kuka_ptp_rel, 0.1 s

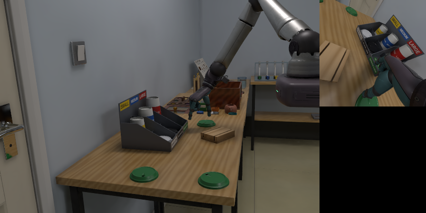R joints 56 55 29 106 -139 -21 61, 478 -136 71, 0 0 -100, 75 66 0, 61, tips 15 -5 124, 15 99 125, 6 43 74, -10 40 66, -21 40 59. Torso joints 761. Base. Camera 229 1168 427, 31 -92 -22, -95 -31 -5

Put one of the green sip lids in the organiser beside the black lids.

PTP_REL {A1 0.42, A2 1.08, A3 -1.78, A4 -2.02, A5 0.46, A6 -1.99, A7 -1.59}
GRIP(61.3)
